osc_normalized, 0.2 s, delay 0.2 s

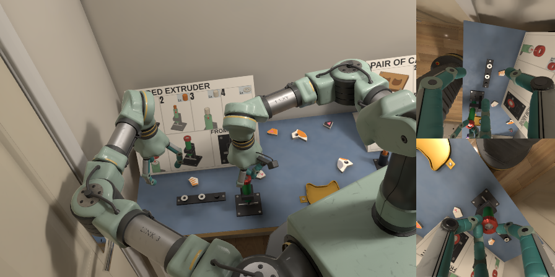R 473 30 155, -1 -1 -100, 8 100 -1, 22, tips 0 -14 145, 4 28 141, -9 -11 138. L 595 242 209, 0 0 -100, 97 25 0, 79, tips 0 48 147, 41 -24 147, -41 -24 147. Base. Camera -168 318 1079, 66 -20 -73, -43 -89 -14

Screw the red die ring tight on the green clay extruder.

[-0.004, 0.002, -0.001, -0.011, 0.006, -0.008, 0.90, 0.000, -0.004, 0.006, 0.002, -0.012, -0.010, 0.023, -0.014, -0.032, 0.002, 0.001, -0.002, 0.000, 0.000, 0.000, -0.12, 0.000, 0.000, 0.000, 0.000, 0.000, 0.000, 0.000, 0.000, 0.000, -0.001, 0.001, 0.001]
